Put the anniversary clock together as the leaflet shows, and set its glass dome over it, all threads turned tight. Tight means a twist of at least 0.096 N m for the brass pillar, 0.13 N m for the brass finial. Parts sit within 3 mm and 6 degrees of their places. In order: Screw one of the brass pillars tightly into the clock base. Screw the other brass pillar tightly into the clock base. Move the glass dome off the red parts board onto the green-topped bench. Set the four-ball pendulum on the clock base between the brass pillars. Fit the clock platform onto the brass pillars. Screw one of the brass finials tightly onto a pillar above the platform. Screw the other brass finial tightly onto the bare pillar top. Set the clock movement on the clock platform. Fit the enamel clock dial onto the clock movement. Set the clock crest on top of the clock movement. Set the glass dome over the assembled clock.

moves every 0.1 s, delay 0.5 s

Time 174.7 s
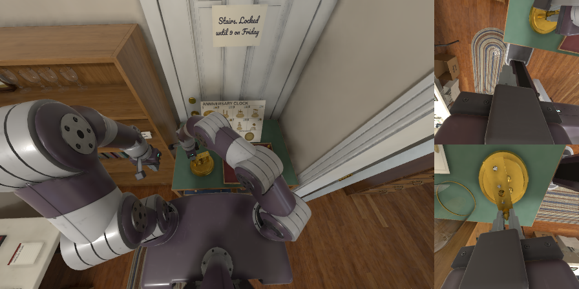C559 R462691346500600500515500401014e494584311 L434648311500600500600500504000e445536269

hold
hold
R500502499500500500513
hold
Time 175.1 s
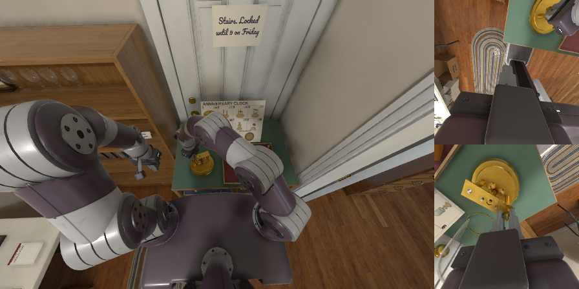C559 R462691346500600500454500411014e494584311 L434648311500600500600500504000e445536269

hold
R498501499
R498501499501487499500
R498501499501466499500
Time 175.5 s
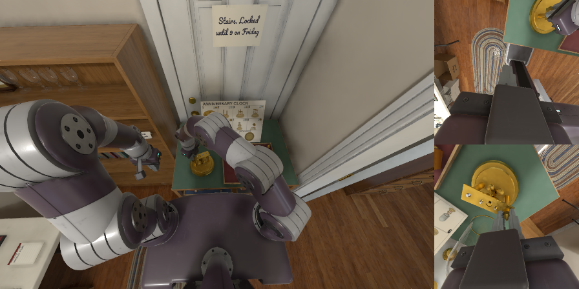C559 R462691346500600500450500413014e494584311 L434648311500600500600500504000e445536269

R498501499500451500500
R498500499500447500500
R499500499500446500500
R499501499500446499500
